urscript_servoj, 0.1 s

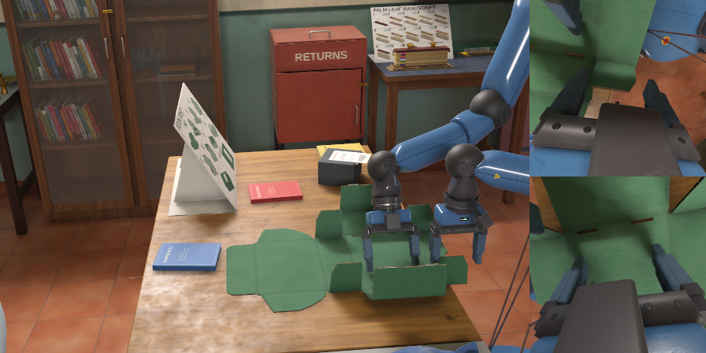R joints -21 17 64 30 -72 -76, 497 60 25, -1 50 -86, 100 0 -1, 94. L joints -17 -7 107 0 -100 -73, 378 122 71, 0 0 -100, -100 1 0, 82. Torso joints 757. Base. Camera 830 1241 788, -4 -91 -41, -100 6 -4
servoj([-0.3743, 0.2957, 1.1179, 0.5169, -1.2533, -1.3199]) # right
rq_move(0) # right
servoj([-0.3049, -0.1202, 1.8650, -0.0002, -1.7485, -1.2735]) # left
rq_move(33) # left
set_torso([0.757])
set_base([0.000, 0.000, 0.0000])

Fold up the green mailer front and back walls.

servoj([-0.3763, 0.3008, 1.0858, 0.5190, -1.2262, -1.3321]) # right
servoj([-0.3076, -0.1216, 1.8222, 0.0004, -1.7033, -1.2707]) # left
set_base([0.000, 0.000, 0.0001])
